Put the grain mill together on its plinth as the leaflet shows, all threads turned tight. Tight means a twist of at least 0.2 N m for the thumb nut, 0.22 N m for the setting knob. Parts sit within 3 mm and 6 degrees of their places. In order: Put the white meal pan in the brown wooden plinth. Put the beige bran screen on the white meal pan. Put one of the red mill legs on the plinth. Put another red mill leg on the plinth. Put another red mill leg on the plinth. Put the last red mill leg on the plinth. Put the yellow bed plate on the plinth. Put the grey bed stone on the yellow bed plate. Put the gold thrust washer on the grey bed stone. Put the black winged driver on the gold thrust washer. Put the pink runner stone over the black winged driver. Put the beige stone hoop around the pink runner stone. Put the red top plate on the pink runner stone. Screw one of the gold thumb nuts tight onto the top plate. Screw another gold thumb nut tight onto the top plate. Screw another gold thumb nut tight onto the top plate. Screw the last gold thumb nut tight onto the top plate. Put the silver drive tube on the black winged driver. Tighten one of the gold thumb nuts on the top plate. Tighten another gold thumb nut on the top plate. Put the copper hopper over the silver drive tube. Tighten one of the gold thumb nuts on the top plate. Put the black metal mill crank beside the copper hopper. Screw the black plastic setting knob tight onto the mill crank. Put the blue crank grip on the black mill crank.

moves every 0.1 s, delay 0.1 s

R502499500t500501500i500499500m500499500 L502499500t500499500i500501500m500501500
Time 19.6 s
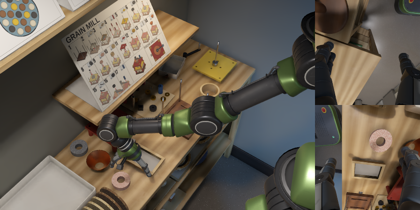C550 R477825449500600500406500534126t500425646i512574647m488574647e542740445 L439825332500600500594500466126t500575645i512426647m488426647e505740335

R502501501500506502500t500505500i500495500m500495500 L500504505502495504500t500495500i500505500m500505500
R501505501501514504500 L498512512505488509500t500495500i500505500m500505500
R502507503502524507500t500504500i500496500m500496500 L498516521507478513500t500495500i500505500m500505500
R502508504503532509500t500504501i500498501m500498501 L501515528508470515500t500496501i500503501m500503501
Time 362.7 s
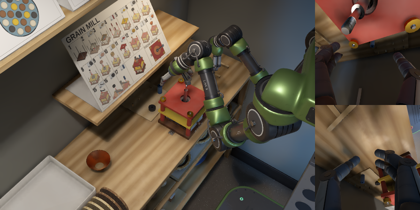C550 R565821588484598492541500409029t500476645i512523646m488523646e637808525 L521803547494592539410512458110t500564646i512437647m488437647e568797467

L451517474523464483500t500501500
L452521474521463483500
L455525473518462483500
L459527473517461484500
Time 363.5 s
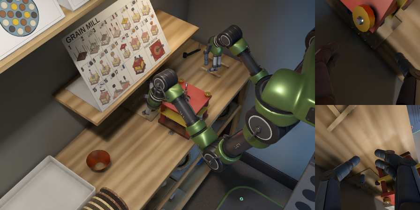C550 R565821588484598493541500409029t500476645i512523646m488523646e637808525 L492818530475571565483563425113t500566646i512435647m488436647e561803450

L474522470512458486500
L476520469512458487500
L477518468511458487500
L477516467511458487500
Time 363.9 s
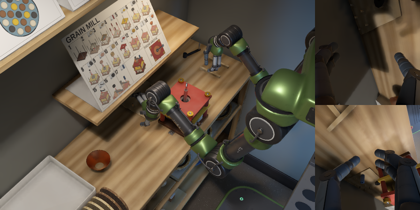C550 R565821588484598493541500409029t500476645i512523646m488523646e637808525 L482825520455568558528573437113t500566646i512435647m488436647e562805445

L477515466510458486500
L477513464511458485500
L476511462511458484500
L476509459512459483500
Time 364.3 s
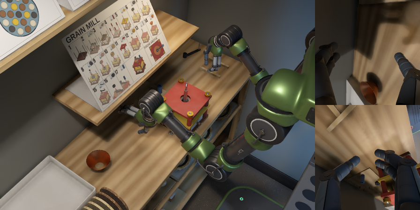C550 R565821588484598493541500409029t500476645i512523646m488523646e637808525 L474830509442570541564571470113t500566646i512435647m488436647e561805442

L475507457512460482500
L474505454513461481500
L472503452514462480500
L470502449516464478500
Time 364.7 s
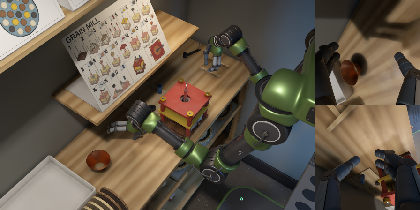C550 R565821588484598493541500409029t500476645i512523646m488523646e637808525 L466833494442578525582556514113t500566646i512435647m488436647e557804439

L468501446517465477500
L465499445518466476500
L462499451516468474500
L458499462512470472500
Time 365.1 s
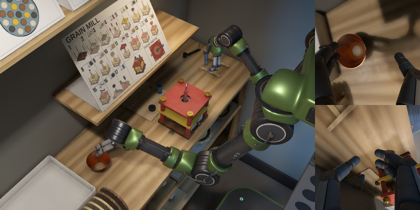C550 R565821588484598493541500409029t500476645i512523646m488523646e637808525 L455834476456588520579527556113t500566646i512435647m488436647e548802434

L461502478506474473500
L469505494499480477500
L480506504496487484500
L491504506496494491500
